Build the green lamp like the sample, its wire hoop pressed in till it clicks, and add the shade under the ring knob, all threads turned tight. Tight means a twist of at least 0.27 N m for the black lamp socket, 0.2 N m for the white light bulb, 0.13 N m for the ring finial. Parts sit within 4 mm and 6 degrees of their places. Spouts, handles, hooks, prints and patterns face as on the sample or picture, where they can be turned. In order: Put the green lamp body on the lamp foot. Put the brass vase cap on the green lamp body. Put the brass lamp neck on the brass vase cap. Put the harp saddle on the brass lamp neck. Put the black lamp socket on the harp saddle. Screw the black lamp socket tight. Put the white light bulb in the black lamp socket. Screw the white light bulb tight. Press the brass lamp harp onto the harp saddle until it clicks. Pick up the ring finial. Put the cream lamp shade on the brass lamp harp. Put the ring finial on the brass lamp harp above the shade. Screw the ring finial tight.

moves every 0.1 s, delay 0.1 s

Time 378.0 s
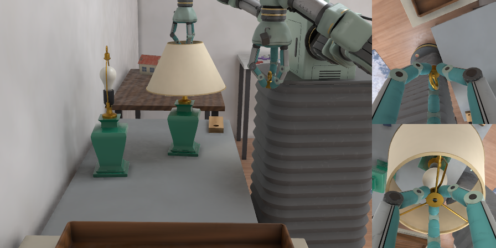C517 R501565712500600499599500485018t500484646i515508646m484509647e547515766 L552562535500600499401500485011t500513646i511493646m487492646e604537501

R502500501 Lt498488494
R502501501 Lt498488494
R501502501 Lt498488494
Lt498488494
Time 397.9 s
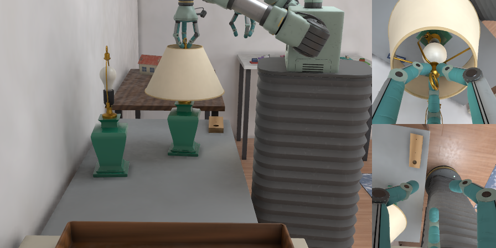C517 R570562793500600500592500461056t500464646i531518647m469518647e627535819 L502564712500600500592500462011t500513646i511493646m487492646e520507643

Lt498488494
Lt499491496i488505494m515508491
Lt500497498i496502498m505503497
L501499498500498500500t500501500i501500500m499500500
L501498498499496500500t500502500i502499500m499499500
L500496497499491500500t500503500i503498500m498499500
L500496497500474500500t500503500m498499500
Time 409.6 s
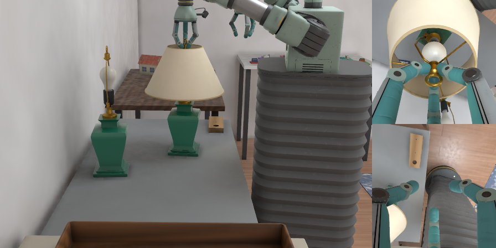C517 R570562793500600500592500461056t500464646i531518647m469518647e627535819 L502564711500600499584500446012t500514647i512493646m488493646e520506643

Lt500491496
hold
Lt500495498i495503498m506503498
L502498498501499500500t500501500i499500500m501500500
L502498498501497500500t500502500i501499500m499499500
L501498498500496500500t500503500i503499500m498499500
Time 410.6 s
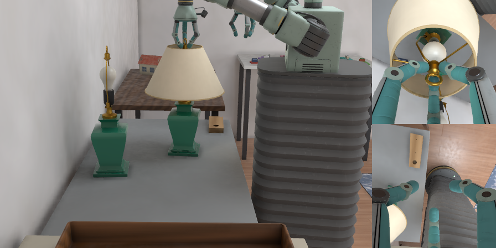C517 R570562793500600500592500461056t500464646i531518647m469518647e627535819 L502564711500600499591500459020t500518646i516491646m485491646e520506643

L501499498500434500500
L501499498500432500500
L501499498500432500500e497508502
L501499498500432500500
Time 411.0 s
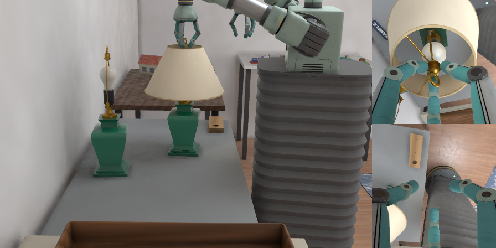C517 R570562793500600500592500461056t500464646i531518647m469518647e627535819 L502563711501600499595500530024t500520647i517490646m483490646e520507643

L501499498500432501500
L501499499500432501500
L502498499500432501500
L502499499501433500500
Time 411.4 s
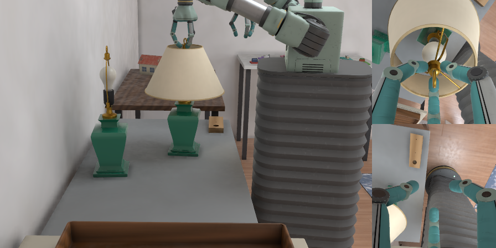C517 R570562793500600500592500461056t500464646i531518647m469518647e627535819 L502564711501600500547500588024t500520647i517490646m483490646e519509643

L501499498501433500500
L501499498501433500500
L501499498500432500500e497509503
L501498499500432500500
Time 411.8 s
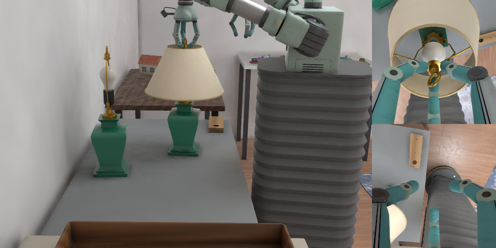C517 R570562793500600500592500461056t500464646i531518647m469518647e627535819 L502564711500600501473500596024t500520647i517490646m483490646e518510642

L502499499500432500500
L502499499500432500500
L502499498500433500500t500495500i496502500m503502500
L501499498500433500500
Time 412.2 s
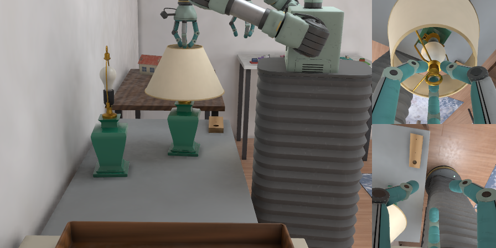C517 R570562793500600500592500461056t500464646i531518647m469518647e627535819 L502563711500600500413500550024t500520647i517490646m483490646e517512642

L501499498500443500500t500495500i496502500m503502500
L501500498500461500500t500495500i496502500m504502500
L501500499500479500500t500499500i498501500m504502500
L502499499500491500500t500497499i497502499m502502499
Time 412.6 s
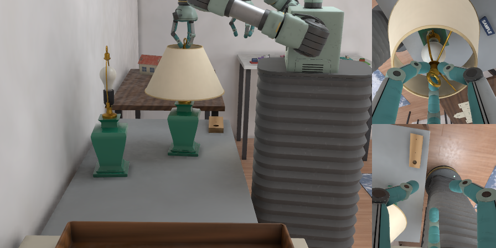C517 R570562793500600500592500461056t500464646i531518647m469518647e627535819 L502564711500600500401500486016t500515647i513492647m486491647e517514642

L502499499500506500500t500493496i491505495m507505495
L501499498500526500500t500489494i486507492m511508493e500502502
L501499498500547500500t500491496i489505494m508506495
L501499498500561500500
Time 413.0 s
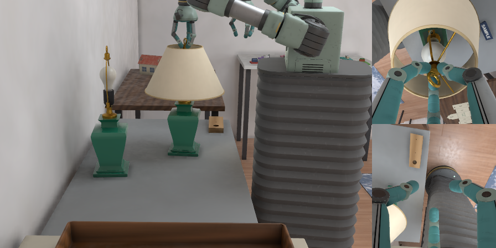C517 R570562793500600500592500461056t500464646i531518647m469518647e627535819 L502564711500600500401500487013t500514647i512493646m487492646e517514643

L501499499500568500500t500492496i492507495m509505495
L501499499500571500500
L502499499500572500500t500491495i491509494m511505494
L502499499500573500500t500489495i489509493m512506494
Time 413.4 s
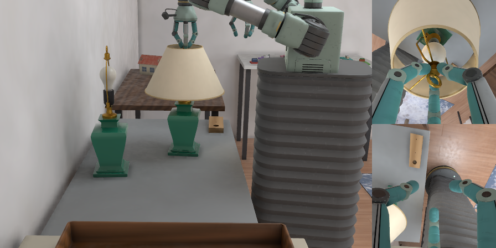C517 R570562793500600500592500461056t500464646i531518647m469518647e627535819 L502564711500600500417500556012t500514646i511492646m487493646e517512643

L502499499501573500500t500488494i488510492m513507493
L501498498501573500500
L501498498500573500500
L501498498500572500500
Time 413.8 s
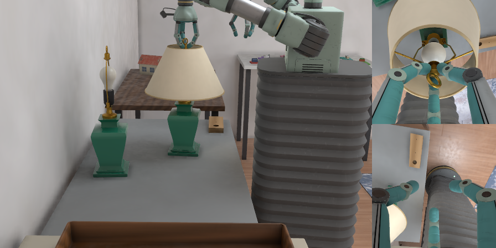C517 R569562793500600500592500461056t500464646i531518647m469518647e627535819 L502564711501600500485500599012t500514646i511493646m488493645e518510643

L502498499500572500500
L502498498500572500500e501499503
L502498498500573500500
L502499498500573500500
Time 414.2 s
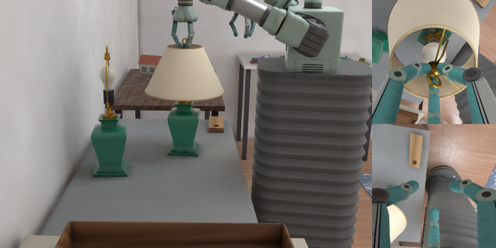C517 R570562793500600500592500461056t500464646i531518647m469518647e627535819 L502564711501600500562500579012t500514646i511493646m487493645e519508643

L501499498500573500500
L501498498500573500500
L501498498500570500500
L501498498500565500500
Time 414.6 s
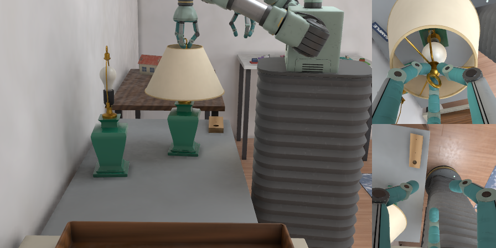C517 R570562793500600500592500461056t500464646i531518647m469518647e627535819 L502564711500600499600500508012t500514646i511493646m487493645e520507643

L501498498500551500500
L501498498500531500500
hold
Li488511492m513506493
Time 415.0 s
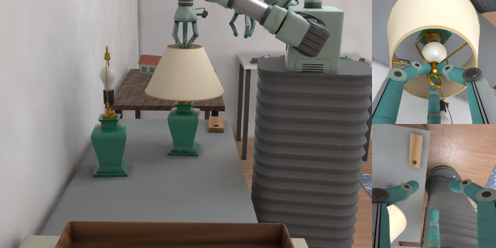C517 R570562793500600500592500461056t500464646i531518647m469518647e627535819 L502564711500600499585500448012t500514646i511493646m487493645e520506643

hold
hold
hold
hold
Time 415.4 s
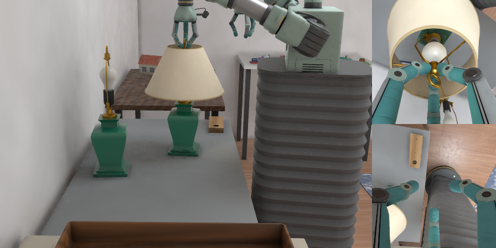C517 R570562793500600500592500461056t500464646i531518647m469518647e627535819 L502564711500600499584500445012t500514646i512493646m488492645e520506643

hold
hold
L501498498500498500500t500494497i494505496m506504497
L501498498500497500500t500499500i499500500m501500500
L501498498500496500500t500502500i501499500m499499500
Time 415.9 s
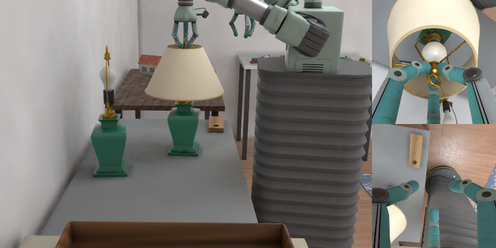C517 R570562793500600500592500461056t500464646i531518647m469518647e627535819 L502564711500600499584500446013t500514646i513493646m488492646e520506643

L501498498500493500500t500503500i502499500m498499500
L501498498500476500500t500504499i503498499m497498499
L501498498500455500500t500508500i507496500m493496500
L502498498500439500500i507496500m493497501
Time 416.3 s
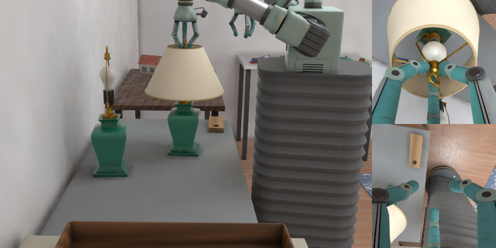C517 R570562793500600500592500461056t500464646i531518647m469518647e627535819 L501564711500600499591500459020t500518646i515491646m485490645e520506643

L502499499501433500500t500505500e497507502
L502499499501431500500m497499501
L501499499501431500500t500501500
L501499498500430500500
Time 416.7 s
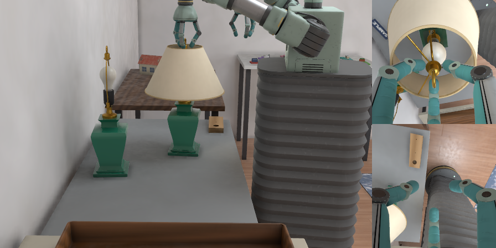C517 R570562793500600500592500461056t500464646i531518647m469518647e627535819 L502564711501600500595500532033t500524646i522488646m479488646e520507643

L501499498500431500500
L502498498500430500500
L501498498500431500500e497508502
L501498498500430500500
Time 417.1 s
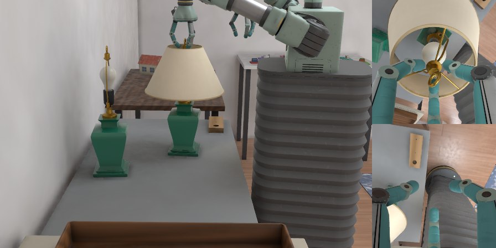C517 R570562793500600500592500461056t500464646i531518647m469518647e627535819 L502564711501600500544500590034t500525647i522488646m479488647e519508643

L501499498500431500500
L501499498500430500500
L502499499500431500500
L502499499500431500500
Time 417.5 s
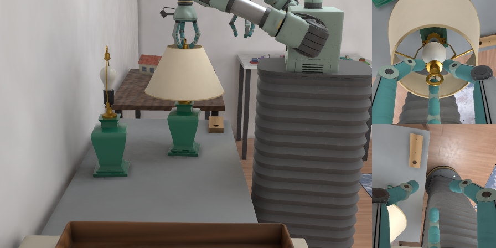C517 R570562793500600500592500461056t500464646i531518647m469518647e627535819 L501564711501600500467500594034t500525647i522488646m479488647e518510642

L502499499500431500500
L501499498500430500500e496510504
L501499498500430500500
L501499498500430500500
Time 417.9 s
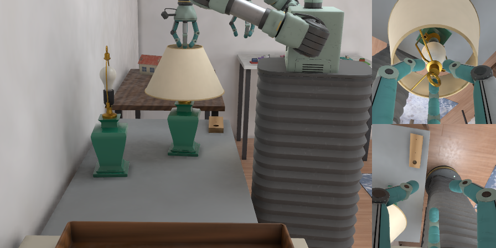C517 R570562793500600500592500461056t500464646i531518647m469518647e627535819 L502563711500600500410500543034t500525647i522488646m479488647e517512642

L501499499500431500500
L501497499500431500500
L502494499500431500500
L502492499500431500500
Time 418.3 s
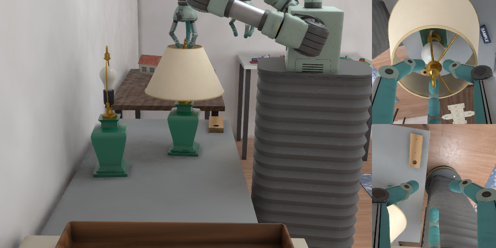C517 R570562793500600500592500461056t500464646i531518647m469518647e627535819 L502563711500600500406500466034t500525647i522488646m479488647e516515642

L502492498500430500500
L503492499500430500500e499508506
L504492500500430500500t500496500i497502500m503502500
L505492502500431500500t500496498i495503498m505503498
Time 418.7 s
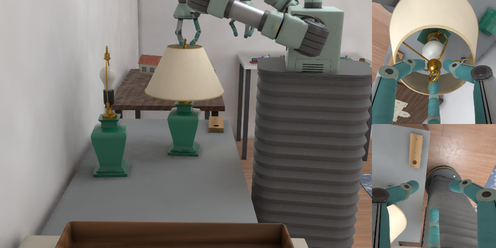C517 R570562793500600500592500461056t500464646i531518647m469518647e627535819 L502561711500600500458500409034t500525647i522488646m479488647e516516643

L504493502500435500500t500485494i482510491m519511491
L503494502500453500500t500497499i496502499m504502498
L502496500500474500500t500489496i487507494m513508493
Lt500489495i489506493m513507492
